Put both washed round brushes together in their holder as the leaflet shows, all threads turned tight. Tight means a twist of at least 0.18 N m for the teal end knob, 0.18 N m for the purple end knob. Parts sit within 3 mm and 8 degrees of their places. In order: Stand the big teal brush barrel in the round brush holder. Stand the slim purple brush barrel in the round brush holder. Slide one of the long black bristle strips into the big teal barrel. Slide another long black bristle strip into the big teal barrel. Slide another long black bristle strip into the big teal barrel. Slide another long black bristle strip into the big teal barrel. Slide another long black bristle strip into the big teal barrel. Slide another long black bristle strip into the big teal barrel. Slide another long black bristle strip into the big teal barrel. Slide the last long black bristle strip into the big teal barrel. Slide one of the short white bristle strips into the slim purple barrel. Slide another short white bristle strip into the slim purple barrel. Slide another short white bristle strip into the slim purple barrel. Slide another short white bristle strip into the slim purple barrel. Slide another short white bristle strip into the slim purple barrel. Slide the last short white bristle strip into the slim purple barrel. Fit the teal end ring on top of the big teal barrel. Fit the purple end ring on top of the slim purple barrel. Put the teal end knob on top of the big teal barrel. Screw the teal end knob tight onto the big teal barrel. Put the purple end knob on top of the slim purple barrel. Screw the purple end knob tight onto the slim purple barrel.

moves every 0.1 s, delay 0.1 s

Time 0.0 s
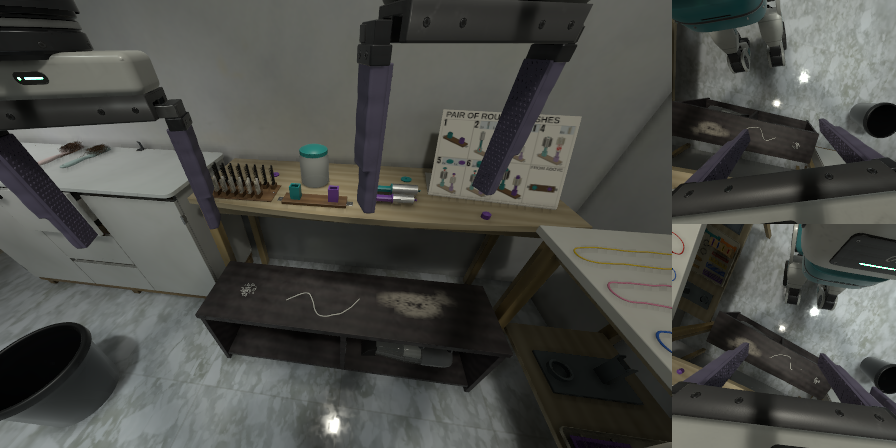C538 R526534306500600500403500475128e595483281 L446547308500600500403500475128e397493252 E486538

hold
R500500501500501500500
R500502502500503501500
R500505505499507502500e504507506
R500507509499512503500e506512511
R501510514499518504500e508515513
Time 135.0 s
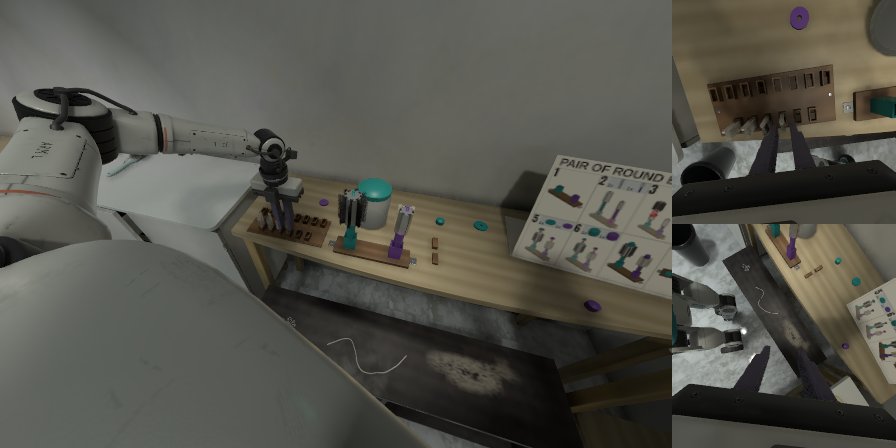C546 R610566267484596524584500555051e620521177 L463633378500600500596500473021e410536333 E538546

hold
L500500500500500500479
L500500500
hold
hold
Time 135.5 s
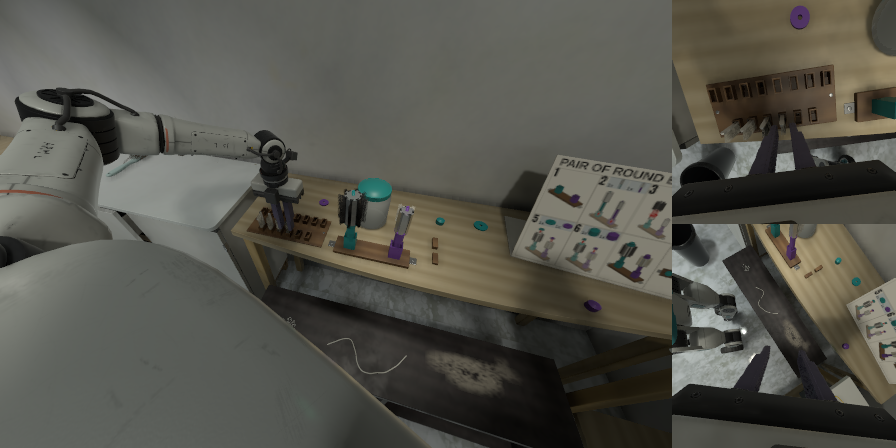C546 R610566267484596524584500555051e620521177 L463633378500600500596500473008e410536333 E538546

hold
hold
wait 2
L500490500
L501477500
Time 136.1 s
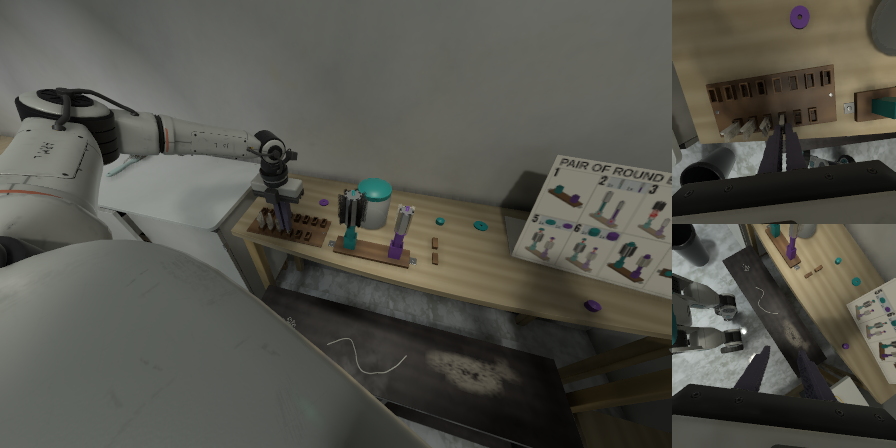C546 R610566266484596524584500555051e620521177 L463632378500600500596500473006e410536332 E538546

L503465499500498500500
L506457498499496500500
L515453497499490501500
L524453494499484501500
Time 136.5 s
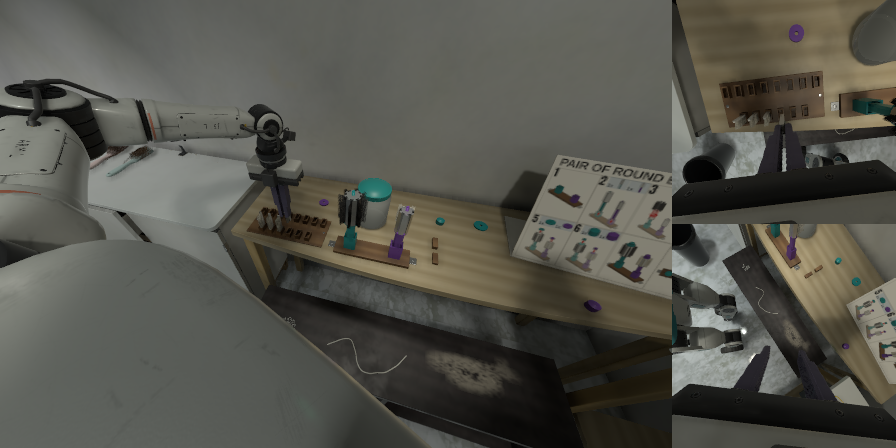C546 R610566267484596524584500555051e620521177 L466614377500600500598500481006e408533331 E538546

L531453492500480500500e516483508
L534454492500478500500e519479508
L535454491500478500500
L536455491499478500500
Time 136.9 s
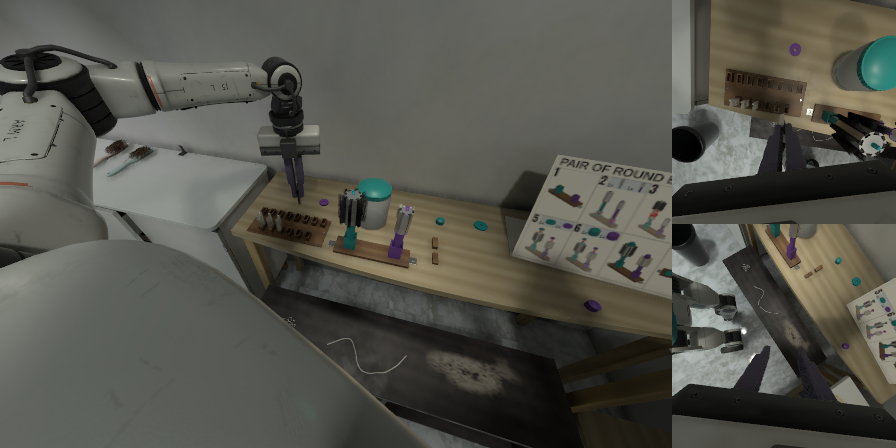C546 R610566267484596524584500555051e620520177 L480593374500600501599500512006e416524334 E538546

L538458491499477500500
L542462490500476500500
L548473488500475500500
L553483487500475500500e544480505
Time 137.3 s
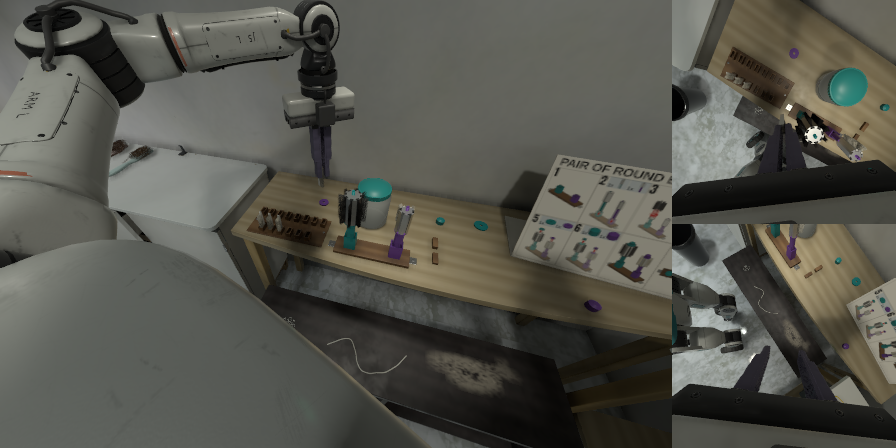C546 R610566267484596524584500555051e620520177 L499577369500600500588500547006e431516338 E538546

L555493487500476500500
L556499486500477499500
L557503486500477499500
L557503487501477499500
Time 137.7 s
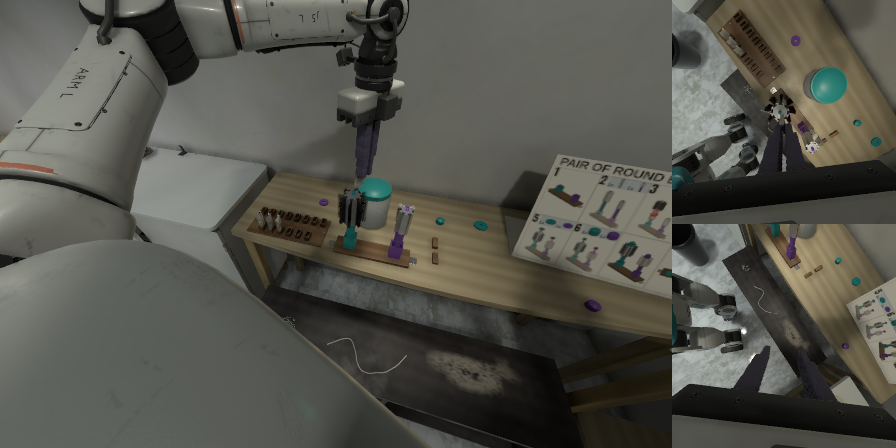C546 R610566267484596524584500555051e620520177 L523576363499600500566501575006e453510339 E538546

L557503486501478499500
L556504486500478499500
L550509488500479499500
L541515490501482499500
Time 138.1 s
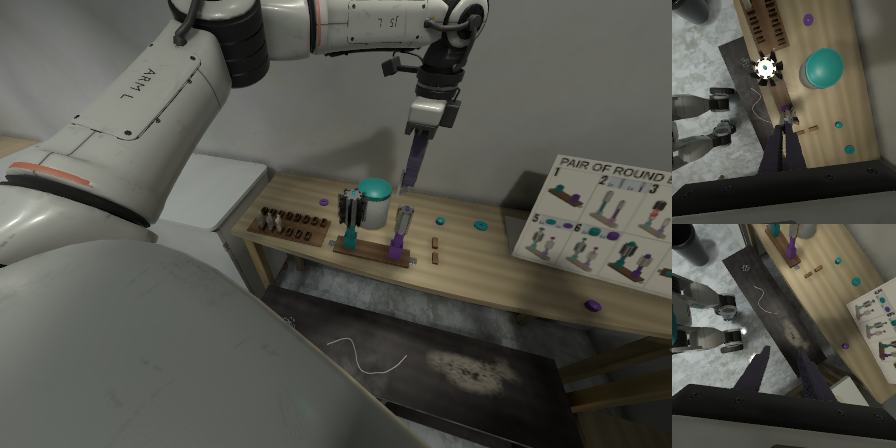C546 R610566267484596524584500555051e620520177 L547578357499600499538501592006e476511335 E538546

L524518495501488500500
L509518498500494500500
L501512500
L499504501500500499500
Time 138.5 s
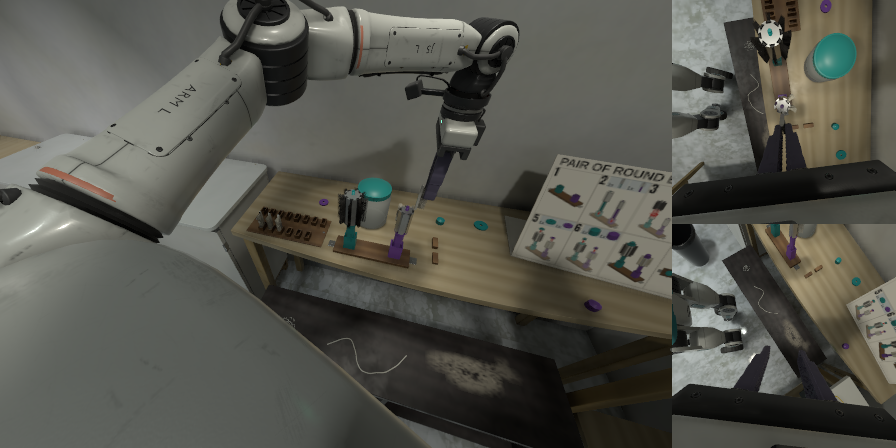C546 R610566267484596524584500555051e620520177 L554585355499600500527500596006e482515333 E538546

hold
hold
hold
L500500500500501500500
L500501500500502500500
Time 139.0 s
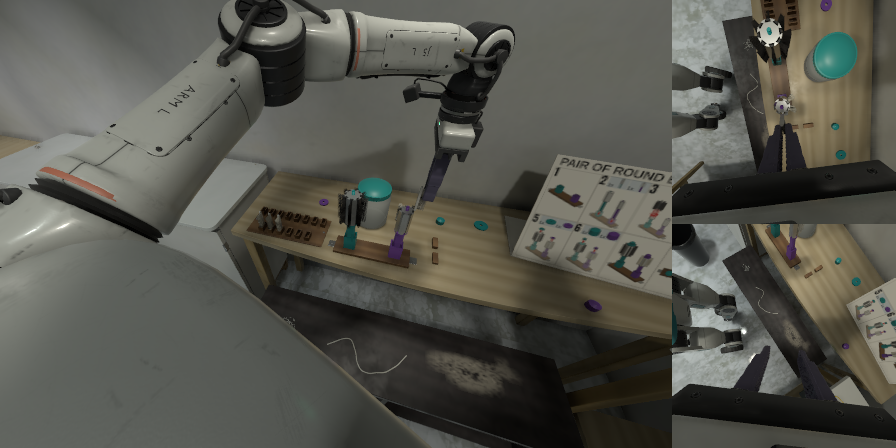C546 R610566267484596524584500555051e620520177 L553585355500600500527500596006e482515334 E538546

L500502500500502500500
L500503500500502500500
L500504500
L500505500
